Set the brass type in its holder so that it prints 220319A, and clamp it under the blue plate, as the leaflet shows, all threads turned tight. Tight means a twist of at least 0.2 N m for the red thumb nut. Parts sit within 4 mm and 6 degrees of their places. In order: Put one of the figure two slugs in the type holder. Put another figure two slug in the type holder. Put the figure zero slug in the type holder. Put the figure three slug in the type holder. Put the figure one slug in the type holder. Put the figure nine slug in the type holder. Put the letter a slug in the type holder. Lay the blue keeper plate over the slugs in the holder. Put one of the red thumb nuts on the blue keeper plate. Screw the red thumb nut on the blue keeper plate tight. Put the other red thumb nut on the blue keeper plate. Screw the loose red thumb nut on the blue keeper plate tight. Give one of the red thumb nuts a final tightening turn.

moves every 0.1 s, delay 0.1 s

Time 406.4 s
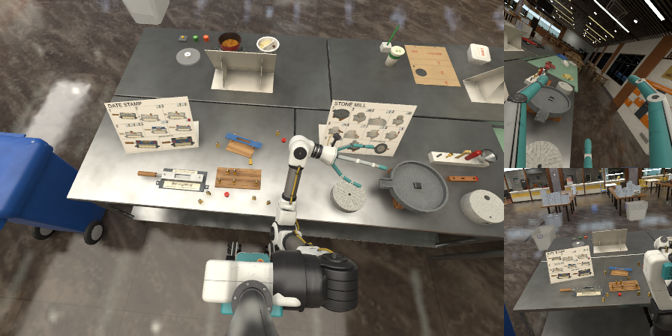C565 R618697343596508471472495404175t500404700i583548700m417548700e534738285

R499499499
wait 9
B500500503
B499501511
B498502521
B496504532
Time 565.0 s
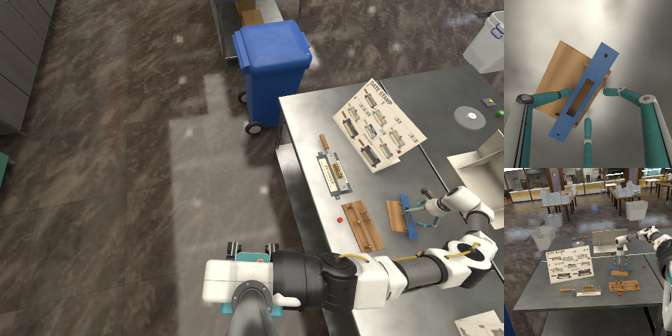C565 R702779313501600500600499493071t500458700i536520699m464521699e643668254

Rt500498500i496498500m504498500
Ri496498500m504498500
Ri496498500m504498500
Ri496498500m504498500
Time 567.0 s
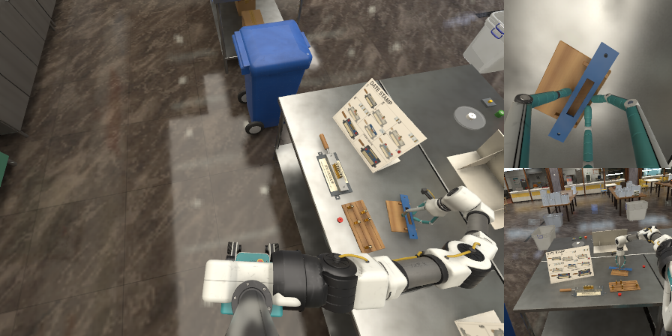C565 R702779313501600500600499493034t500455700i511507699m489507700e643668254

Ri496497500m504497500
Ri496497500m499500500
Ri496497500
Ri496497500
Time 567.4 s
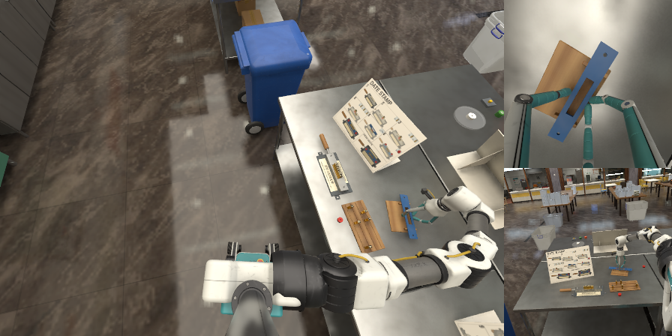C565 R702779313501600500600499493029t500455700i507505700m492505700e643668254

Ri499499500m501499500
Rt500510499i489493495m513493495
Rt500520496i478486488m524486489
Rt500527494i471482483m528483484
Ri473482484m527484485
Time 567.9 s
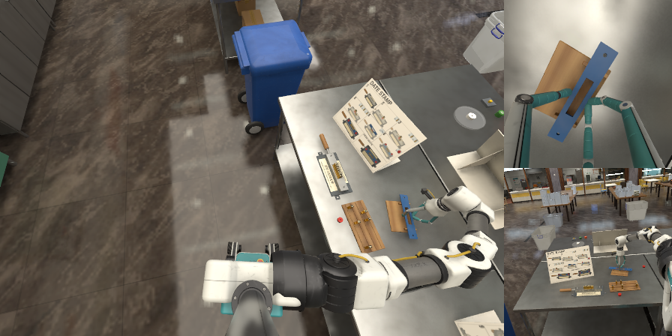C565 R702779313501600500600499493023t500457699i503504699m495504698e643668254

Rt500526495i471481484m528483485
hold
hold
Ri472481483
hold
R497497499
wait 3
R498486498
R497472499
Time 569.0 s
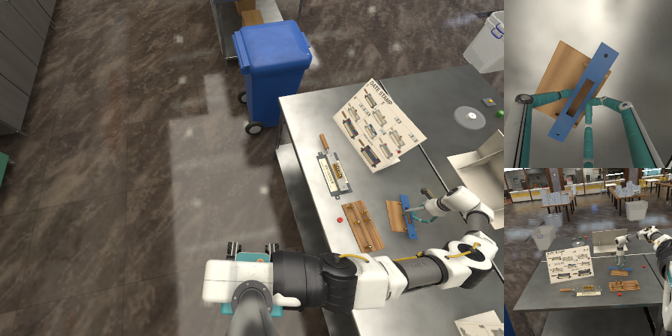C565 R702779313501600500600499493022t500459699i503504699m495504698e643668254

R495451500501499497500
R490436502503498493500
R477435509506497487500
R462442516509497483500
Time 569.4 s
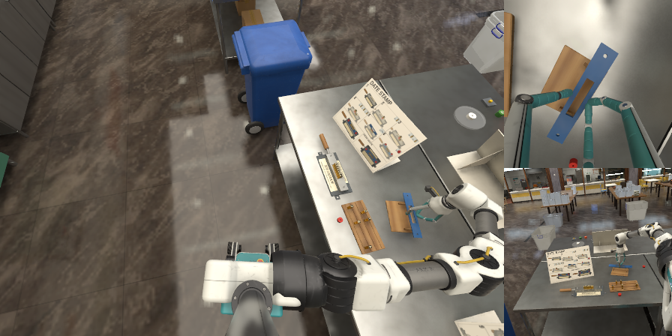C565 R701769313503600501600497494022t500459699i503504699m495504698e644659248

R444459526512496480500
R431476535514495479500e497472477
R422489542515493482500
R419495546514492488500
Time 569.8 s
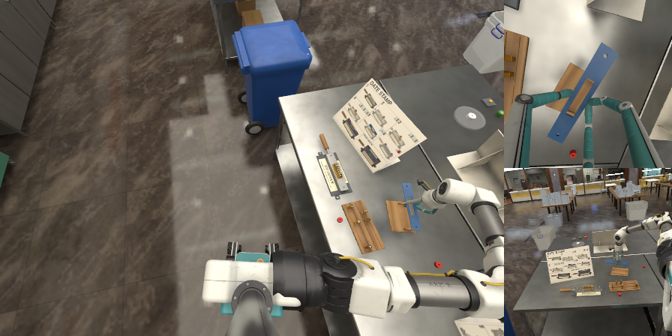C565 R692755320521597510598479496022t500459699i503504699m495504698e644643237

R421497549511492494500
R423498551508492499500
R426498552504493502500
R428497554501493505500
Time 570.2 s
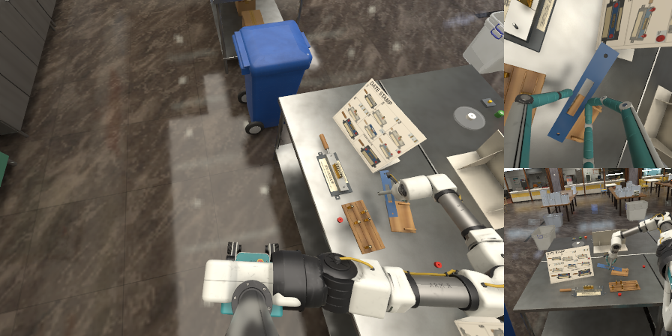C565 R666753337533591526594466501022t500459699i503504699m495504698e645646239

R430497557496493507500
R431497560490493508500
R433499563485494508500
R433501564482495507500
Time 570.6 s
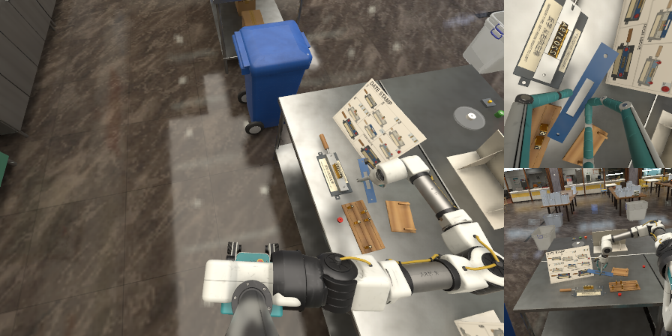C565 R645753355525593526596472509022t500459699i503504699m495504698e645660253

R440513556482496505500
R451529544484497503500
R468538527489498501500
R482536513
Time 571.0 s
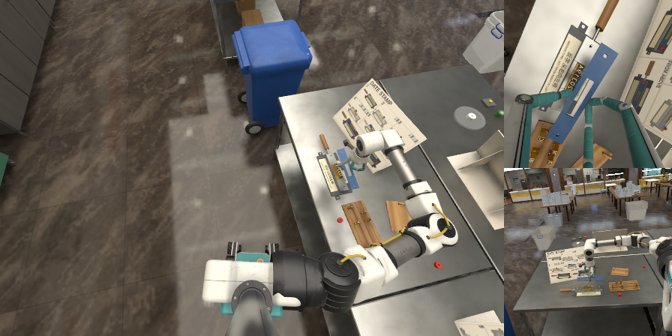C565 R626758372517598509597481518022t500459699i503504699m495504698e635677279

R493525504
hold
R499505499500500500500
hold
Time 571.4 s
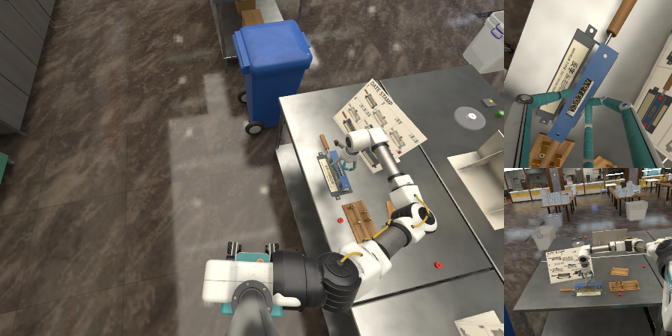C565 R622768375517598503596482520022t500459699i503504699m495504698e631683286

R498499499
hold
hold
hold
hold
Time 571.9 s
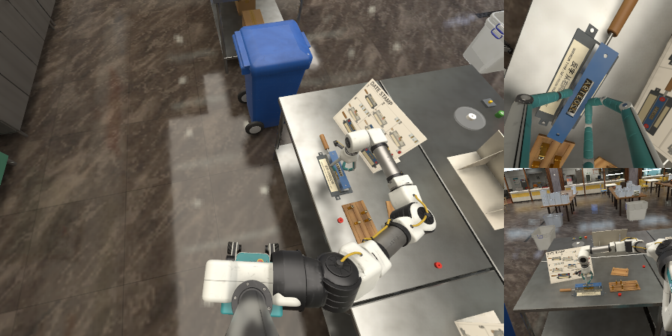C565 R622768375517598503596483520022t500459699i503504699m495504698e630683286

R499498499
hold
hold
R499498499
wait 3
R498500498501498499500
R497502498
R498504498
R499503499501499500500
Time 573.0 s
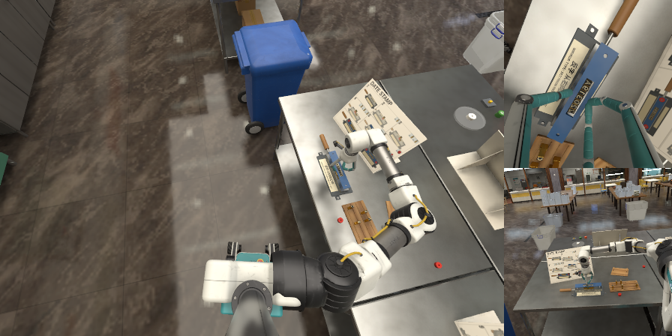C565 R622769375518598504596482521022t500459699i503504699m495504698e631683286

R500501499
R502500500500500504500
R504501500498500511500
R505502500497500515500
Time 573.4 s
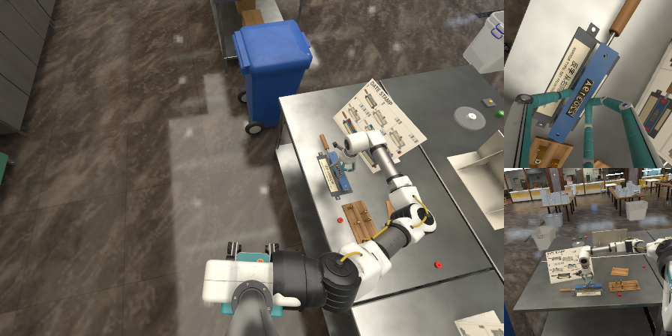C565 R622770375517598505596482521022t500459699i503504699m495504698e631683286

R504504500497500514500
R502504500498500510500
R500504500
R499504499
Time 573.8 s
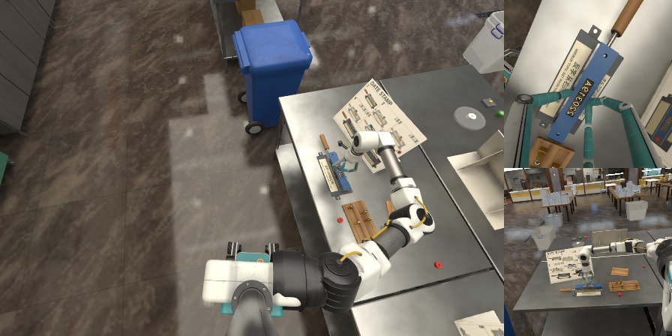C565 R623772375504600502598496522022t500459699i503504699m495504698e630684286

R498504499
R499504499
R499503499
R499503499
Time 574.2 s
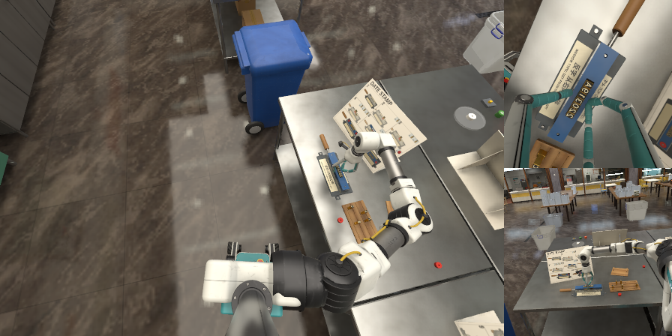C565 R623774375501600501598499522022t500459699i503504699m495504698e630685286

R499503499
R499502499
hold
hold
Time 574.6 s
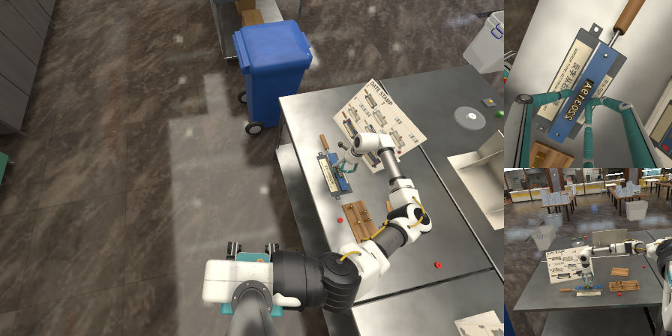C565 R623776375501600501598499522022t500459699i503504699m495504698e629686286

hold
R498499499t500520496i478486488m521487489
Rt500507499i492495497m507495497
Rt500499500i501500500m499500500
R499498498t500499500i501500500m499500500
Rt500499500i502501500m500501500
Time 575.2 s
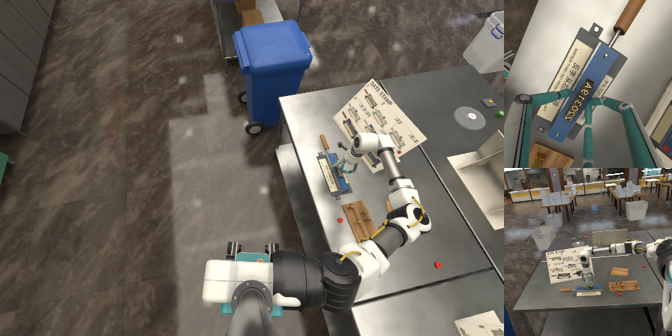C565 R623776376501600501598499522024t500457699i503504699m494504699e629686287

Rt500499500i502501500m499501500
Rt500495500i506503500m494503500
Rt500488500i516508500m484509500
Rt500485500i525512500m475514500
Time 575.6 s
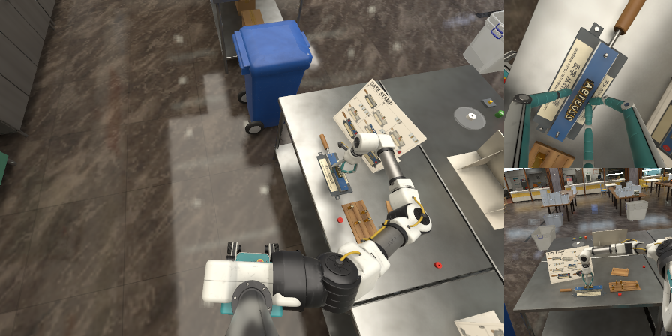C565 R623776375501600501598499522031t500454699i506506699m491506699e629686286

Rt500486500i529515500m473515500
Rt500493500i521511500m482510500
Rt500499500
Rt500503500
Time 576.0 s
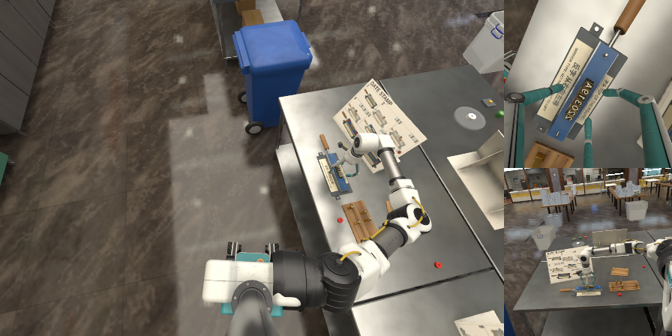C565 R623776375501600501598499522088t500437699i538522699m462523699e629686286

Rt500504500
Rt500504500
Rt500504500
Rt500504500
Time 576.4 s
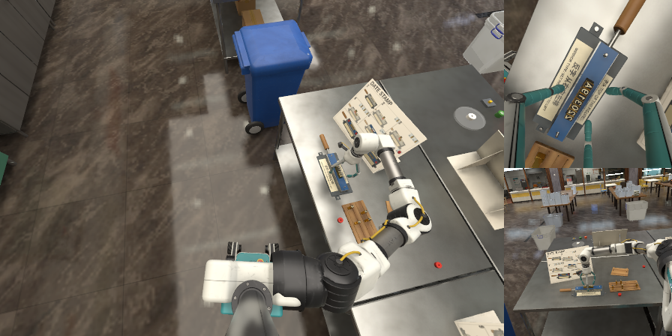C565 R623776375501600501598499522090t500441699i541524699m459524699e629686286

Rt500504500
Rt500504500
Rt500504500
Rt500505500
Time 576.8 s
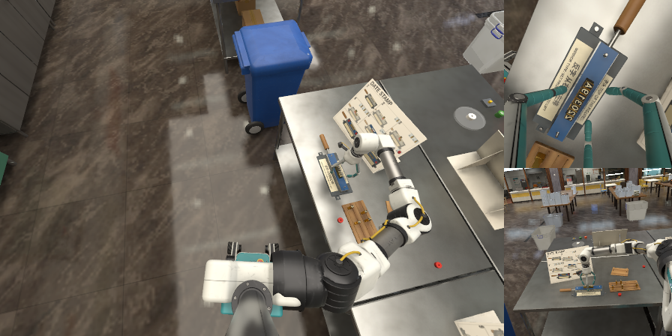C565 R623776375501600501598499522086t500446699i541524699m459524699e629686286

Rt500505500
hold
hold
hold
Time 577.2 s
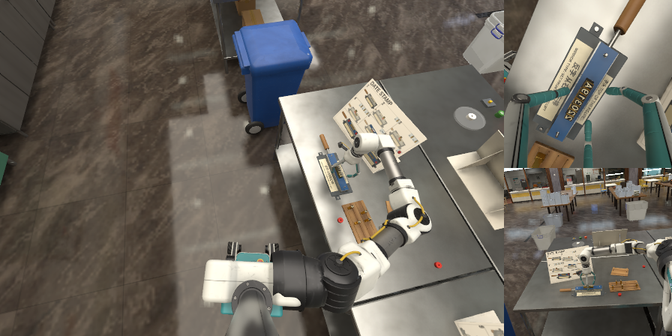C565 R623776375501600501598499522082t500452699i541524699m459524699e629686286

R499488499t500503500i498498500m502498500
R500475497t500508500i493496500m507495500
R506460488502503497500t500512500i490494500m510494500
R514453474503505493500t500512500i490494500m510494500
R526462455504508485500t500511500i490494500m510494500
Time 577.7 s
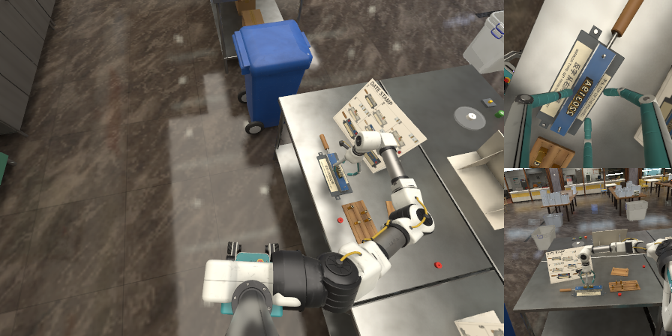C565 R623771375501600502598498521067t500461699i535520699m466520699e631684285

R535476440505510478500t500501500i499500500m501500500
R540490430506512472500t500506499i491495498m509495498
R542496427506514468500t500501500i498499500m502499500
R543499427504515466500t500503501i497498501m503498501
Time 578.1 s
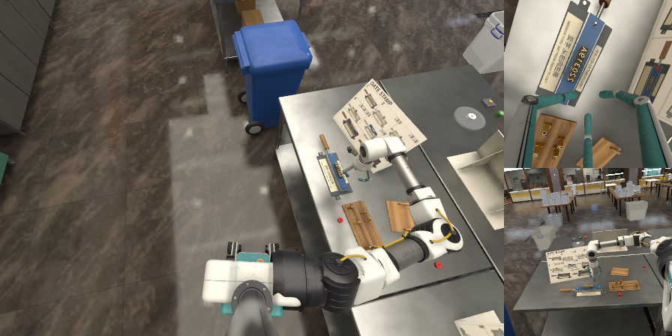C565 R632762362518598505597482513051t500468699i528516699m473516699e640674270

R543501428502516467500t500503501i499499501m501500501
R546501430501516472500t500509498i488493497m511494497
R548500430500517478500t500502500i498499500m501499500
R551499430499518486500m498501501
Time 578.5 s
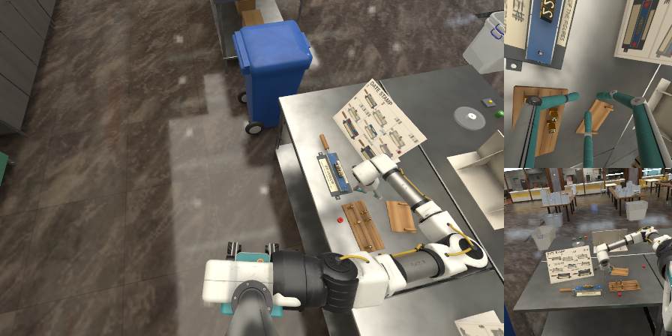C565 R648761340551586504586449497040t500474699i523513700m478513699e644667258

R553498430498518493500
R554498431499519497500
R555498432499519500500
R556497432501518504500
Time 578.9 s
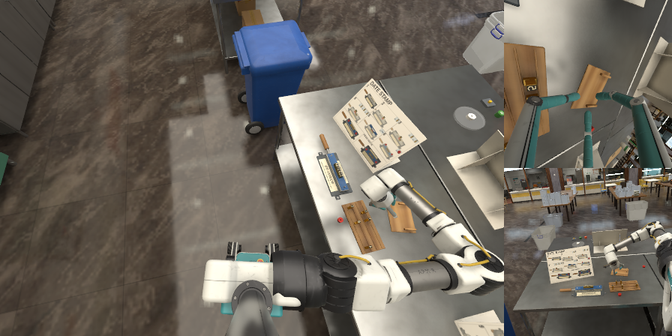C565 R668761315563577491574436480037t500475699i522512700m478513699e646658249

R558497432502518509500e498458463
R561496431505517516500e495456461
R562495431509517523500e492458459
R563494433512516527500e491466461
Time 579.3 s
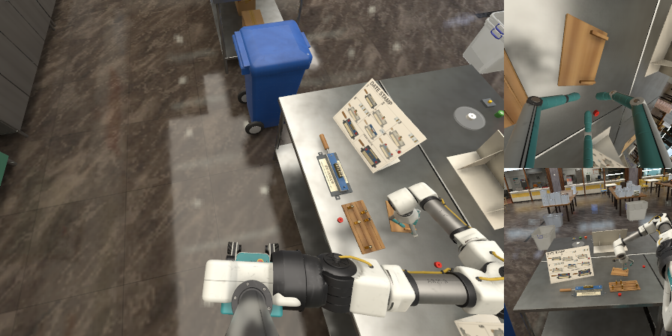C565 R683761296557580481573440467038t500475700i522512700m478513699e645645238

R563493436516515529500e492482464
R565495437518514528500e496502473
R566499436519513527500e500523483
R558511444517511522500e505540500
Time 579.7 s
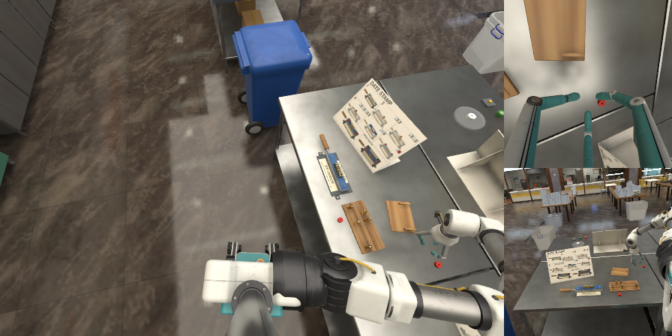C565 R701762273523596484579472446038t500475700i522512700m478513699e642636226

R545526457514509516500
R529531475510506509500
R516529488
R507518496
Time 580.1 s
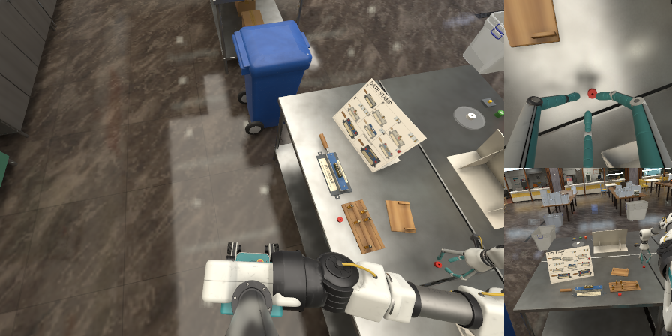C565 R715769258500600498575498434038t500475700i522512700m478513699e643648228

R501509499
hold
hold
hold
